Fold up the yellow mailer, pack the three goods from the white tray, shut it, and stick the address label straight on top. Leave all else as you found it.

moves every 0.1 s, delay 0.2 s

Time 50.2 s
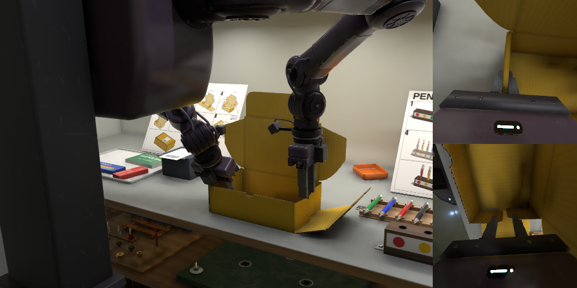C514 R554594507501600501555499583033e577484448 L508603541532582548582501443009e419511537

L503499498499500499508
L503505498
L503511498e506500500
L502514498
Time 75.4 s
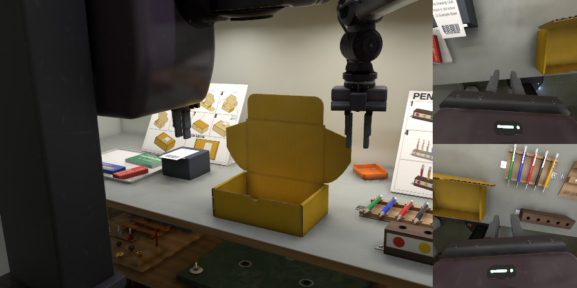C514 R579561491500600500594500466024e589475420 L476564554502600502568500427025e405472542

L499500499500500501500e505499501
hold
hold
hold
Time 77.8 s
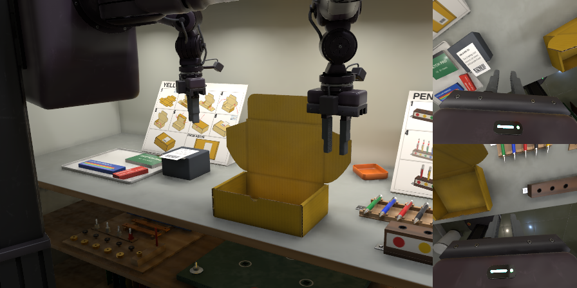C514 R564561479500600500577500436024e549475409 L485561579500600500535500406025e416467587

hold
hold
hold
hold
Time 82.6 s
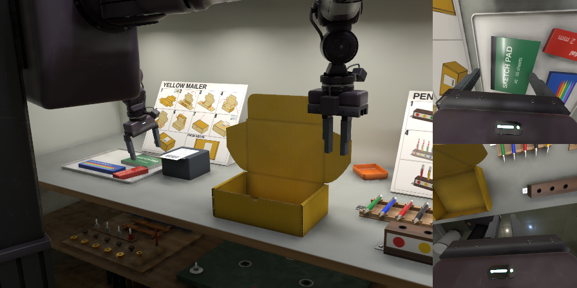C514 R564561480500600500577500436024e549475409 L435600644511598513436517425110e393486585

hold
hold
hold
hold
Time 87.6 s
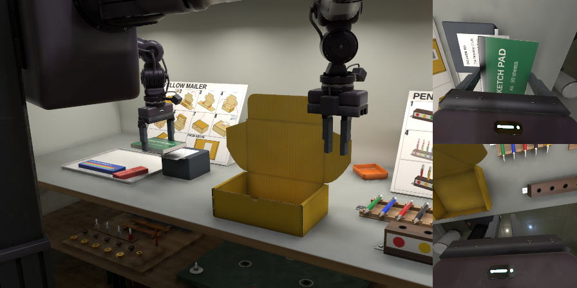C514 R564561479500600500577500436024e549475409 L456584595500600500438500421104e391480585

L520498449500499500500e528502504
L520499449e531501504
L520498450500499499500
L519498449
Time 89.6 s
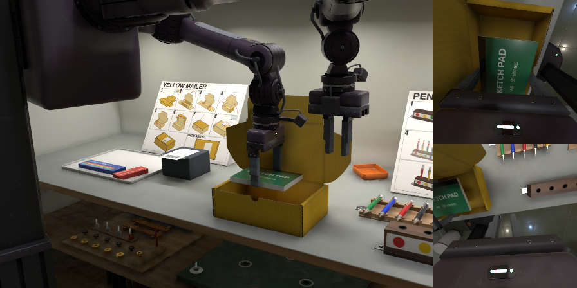C514 R565561479500600500577500436024e549475409 L534587517499600500444499417104e474490551

hold
hold
hold
hold
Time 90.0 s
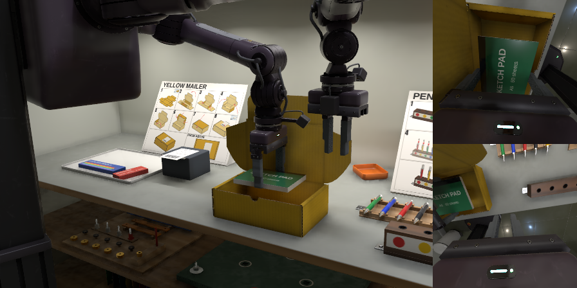C514 R564561479500600500577500436024e549475409 L533587518501600500445500417104e474490551

L499499501
L499500502
hold
hold
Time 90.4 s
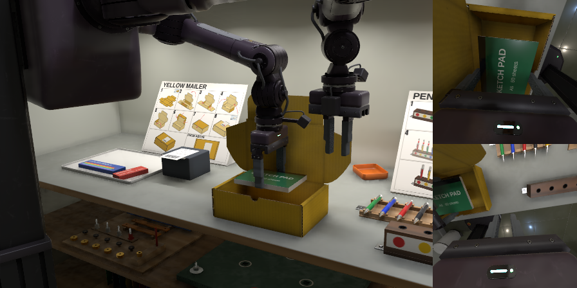C514 R564561479500600500577500436024e549475409 L534588518500600500444500417104e474490551

hold
hold
L499518500
L498537501
L498544501
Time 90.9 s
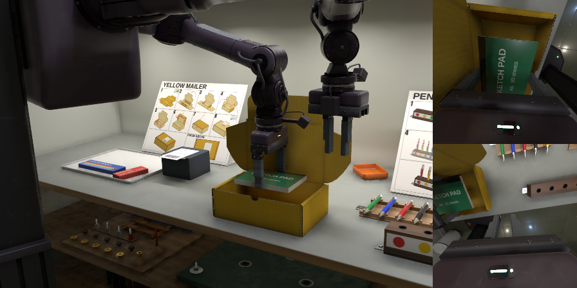C514 R564561479500600500577500436024e549475409 L534589518501600500444500417104e474492550

L499540500e504520481
L498528500e503514485
L498513500500500500510
L498504500
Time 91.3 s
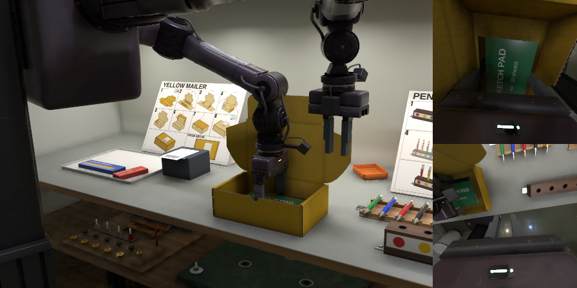C514 R564561479500600500577500436024e549475409 L534606518500600500445500417104e475499545

hold
hold
hold
hold
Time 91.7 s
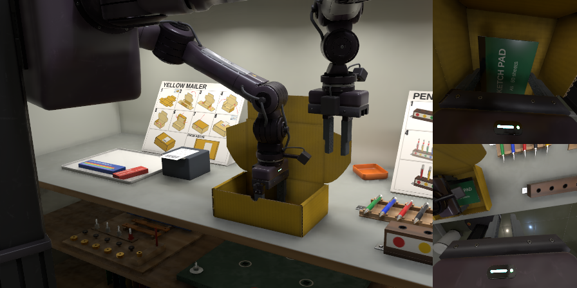C514 R564561479500600500577500436024e549475409 L534610518500600500444500417110e475502543

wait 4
L497498501
hold
L498499501
hold
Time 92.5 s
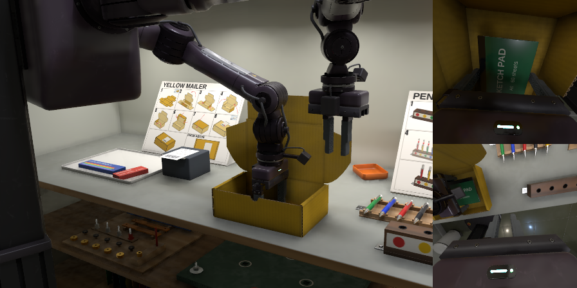C514 R564561479500600500577500436024e549475409 L534609518500600500445500417110e475501544

hold
L498476500
L498452500500500499472
L496444502
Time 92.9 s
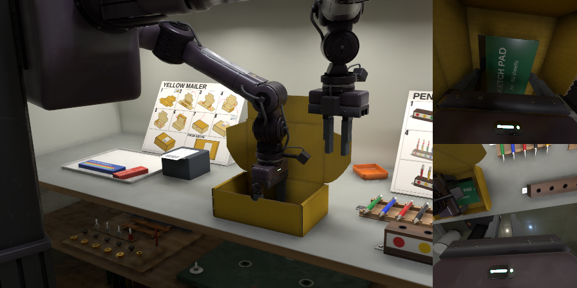C514 R564561479500600500577500436024e549475409 L533608518499600500445500417110e475502544

L488449503
L472465509500500501500e486481528
L456483515e476488536
L449493521e469494539
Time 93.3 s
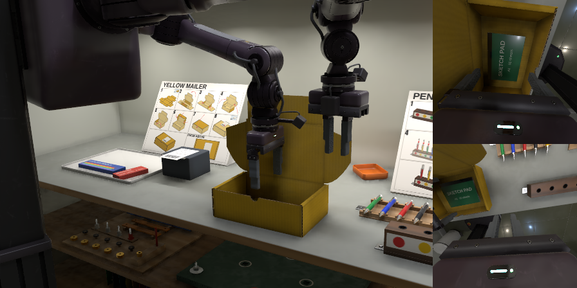C514 R564561479500600500577500436024e549475409 L528585520501600500444501417093e470488557

L450497525e468496535
L452499528e464497533
L454501530e461497531
L454502532e459495528
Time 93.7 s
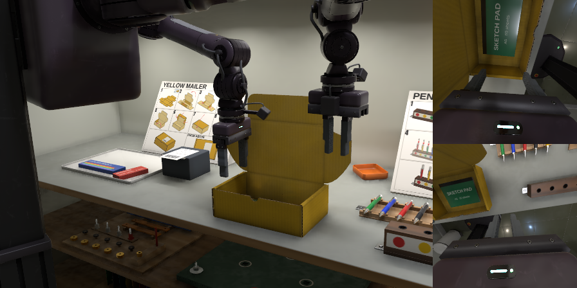C514 R564561479500600500577500436024e549475409 L509583528501600500445501417082e459486570

L454501533e454497526
L457500534e451496523
L458503536e451496518
L460503538e450495514
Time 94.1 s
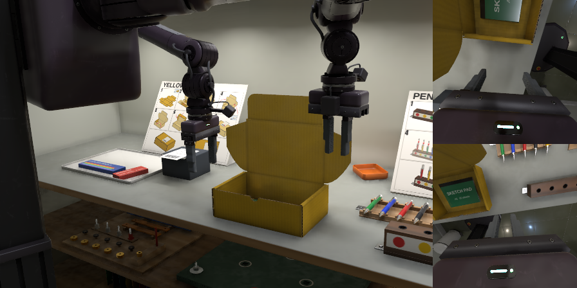C514 R564561479500600500577500436024e549475409 L486584543500600500445500417082e433484584

L461503539
L463502539
L463502539
L462503539
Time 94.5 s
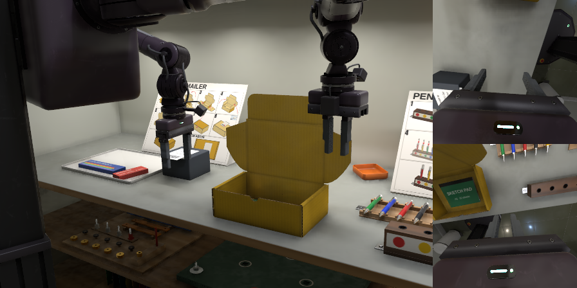C514 R564561479500600500577500436024e549475409 L469585560500600500445500417082e409482588

L462503539
L463503539
L463503539
L463502539
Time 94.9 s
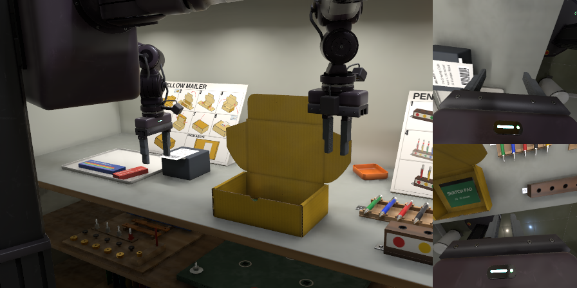C514 R564561479500600500577500436024e549475409 L452587576500600500444500417082e387482584

L463502539
L463502539
L463502539
L463503539
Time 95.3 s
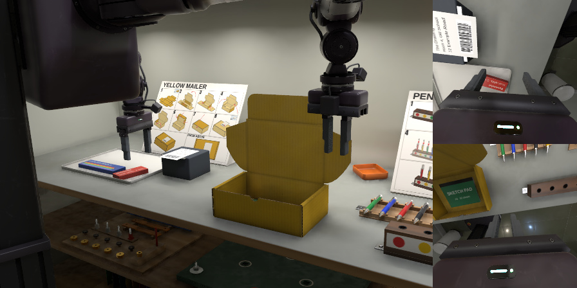C514 R564561479500600500577500436024e549475409 L437588591500600500444500417082e375481579

L463503539
L463502538
L463502538
L463502539
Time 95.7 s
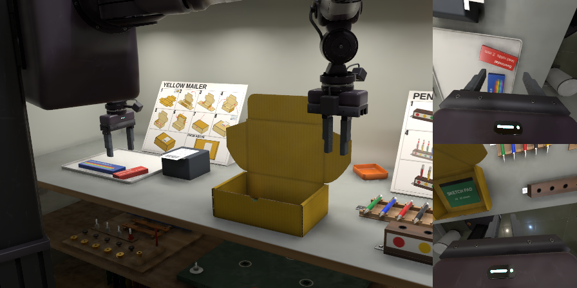C514 R564561479500600500577500436024e549475409 L417590610500600500444500417082e366481574

L464505537
L470518532
L478529525
L489521513
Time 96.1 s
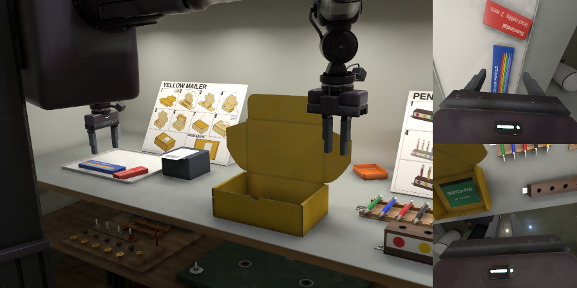C514 R564561479500600500577500436024e549475409 L403593625500600500445500417082e367481574

L497507503
hold
hold
hold
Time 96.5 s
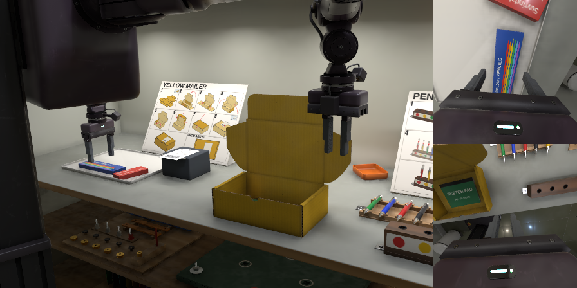C514 R564561479500600500577500436024e549475409 L399600630500600500444500417082e373483578

hold
L501500498
L502500497
L502499497
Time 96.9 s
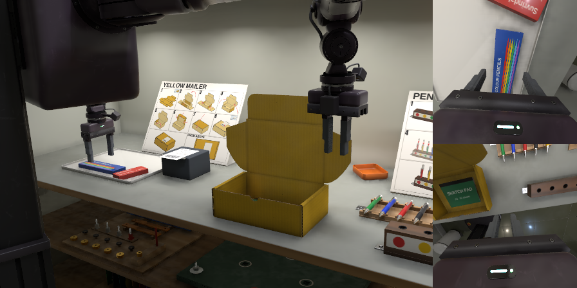C514 R564561479500600500577500436024e549475409 L399600630500600500445500417082e373483578

hold
hold
hold
L498507501500502500500
L496516503500504500500
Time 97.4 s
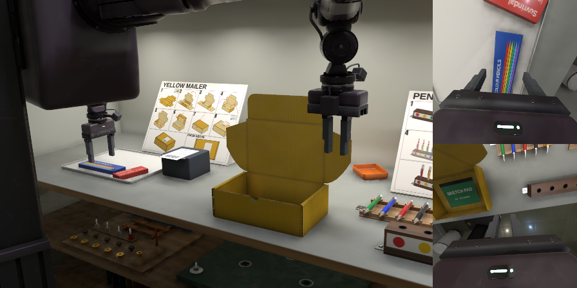C514 R564561479500600500577500436024e549475409 L399600629500600500444500417082e373483578

L497520501500503500500
L499518499
L500510498
L499502498
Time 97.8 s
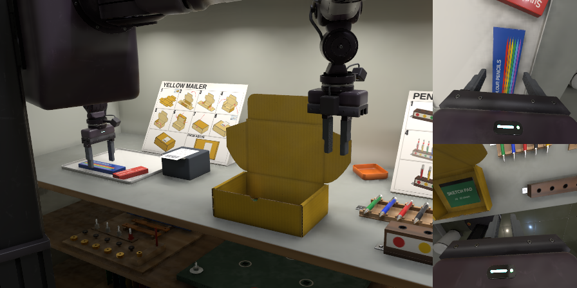C514 R564561479500600500577500436024e549475409 L398606631500600500441500419082e377485580

hold
L499498499500500500460
L500499499500500500460
L500499499500500500460
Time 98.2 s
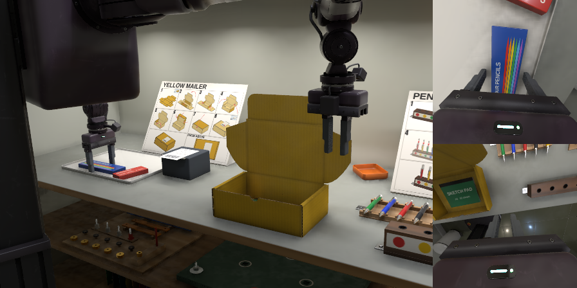C514 R564561479500600500577500436024e549475409 L398609630500600500441500419082e378486580

hold
L500498499501500500460
L500499499501500500460
L500499498500500500490
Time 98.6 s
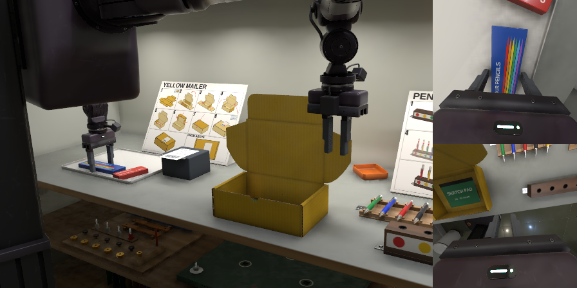C514 R564561479500600500577500436024e549475409 L398609630500600500441500419058e378486580

L500499498500500500490
L500499499500500500490
hold
hold
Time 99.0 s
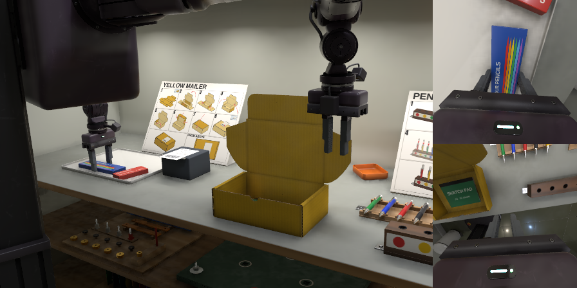C514 R564561479500600500577500436024e549475409 L398609630500600500441500419057e378486580

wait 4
L499498499
hold
hold
hold
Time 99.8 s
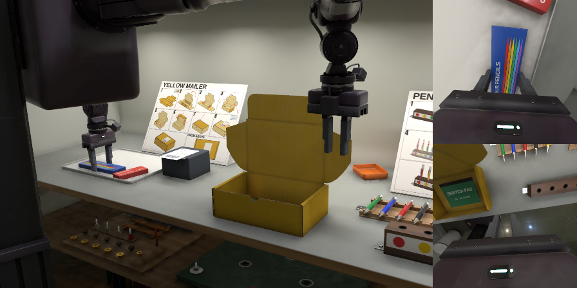C514 R564561479500600500577500436024e549475409 L398609631500600500441500419057e378486580

L499476498
L501456497
L509455488
L518465478
L527479469
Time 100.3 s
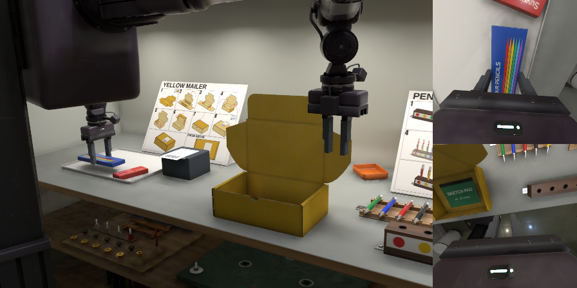C514 R564561480500600500577500436024e549475409 L398600630500600500441500419057e372483577

L532491463
L535495461
L535495461500499500500
L534495460
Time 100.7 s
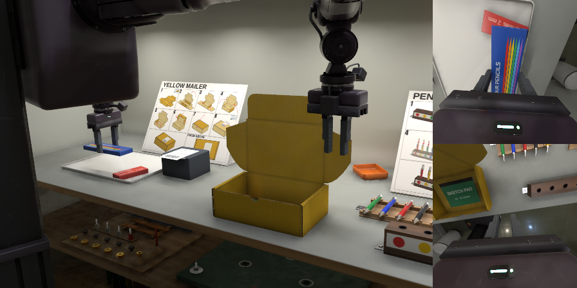C514 R564561479500600500577500436024e549475409 L412590616500600500441500419057e366480574

L533495459
L534495460
L534495461
L535495461
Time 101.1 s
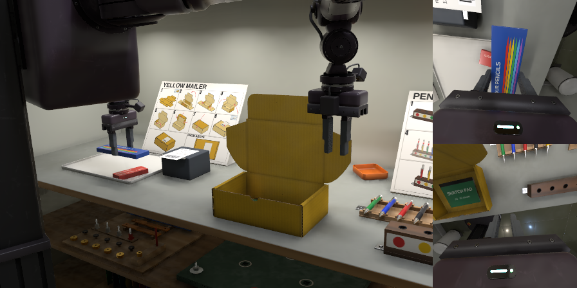C514 R564561479500600500577500436024e549475409 L428588600500600500442500418057e370481576

Re499500502 L535495460e527502513
L534495460e532501515
L534495461500499499500
L533495461
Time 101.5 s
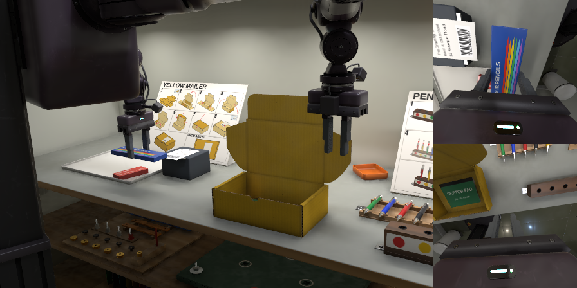C514 R564561479500600500577500436024e549475409 L444587584500600500442500418057e381482582

L533495460
L534496461
L534496461
L534495460e554504501
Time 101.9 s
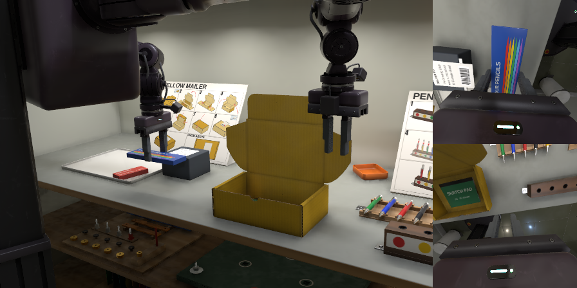C514 R564561479500600500577500436024e549476409 L458585569500600500443500418057e393484586

L534495461e555503497
L536496464500499500500e554505493
L538498466e554506488
L540499468e553505484
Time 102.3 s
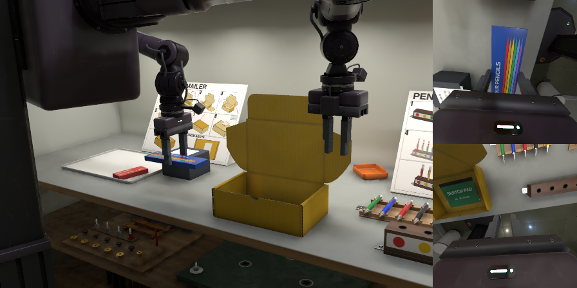C514 R564561479500600500577500436024e549476409 L476583551500600500443500418057e421486587

L541499470
L541499470
L541499469e548496473
L541499470e546493470
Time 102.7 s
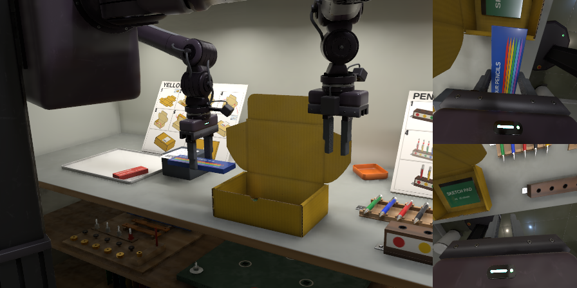C514 R564561479500600500577500436024e549475409 L492583540500600500444500417057e438488582

L542499471500499499500e542497467
L541501472
L542502474
L543507478
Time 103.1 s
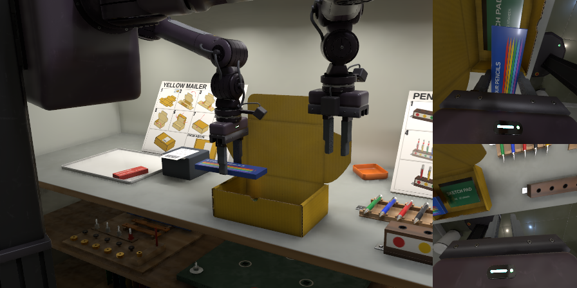C514 R564561479500600500577500436024e549476409 L514584526500600500444500417057e463487566

L541511484
L525508492
L507502498
hold
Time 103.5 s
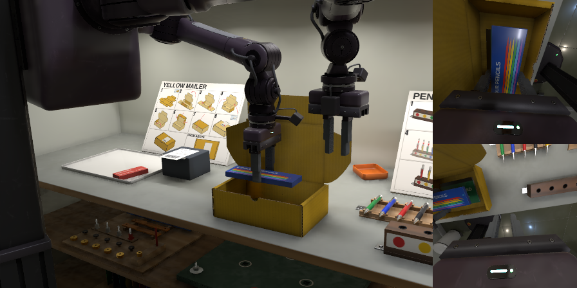C514 R564561479500600500577500436024e549476409 L533587518500600500445500417057e474491551

hold
hold
hold
L499499501
